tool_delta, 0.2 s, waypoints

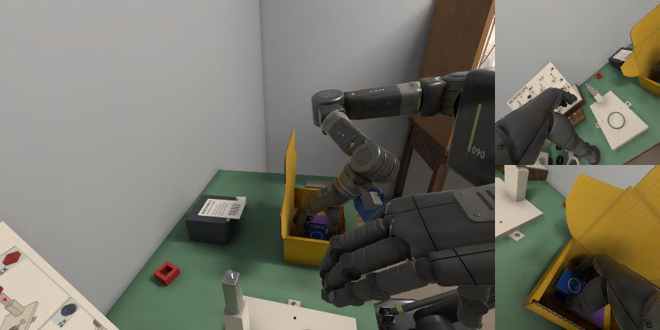R 139 433 464, -1 100 0, -97 -1 25, 40, tips 16 19 124, 21 73 125, 4 73 125, -13 73 121, -28 70 109. L 124 216 152, -16 98 6, 93 17 -32, 96, tips 15 12 123, 21 -106 124, 4 -106 125, -13 -107 122, -28 -104 102. Base. Camera 471, -3 44 90, 100 7 0

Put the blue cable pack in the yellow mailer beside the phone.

R500500506500500500502t500499500i500501500m500501500r500501500l500502500 L500500499500500500500 B500500500
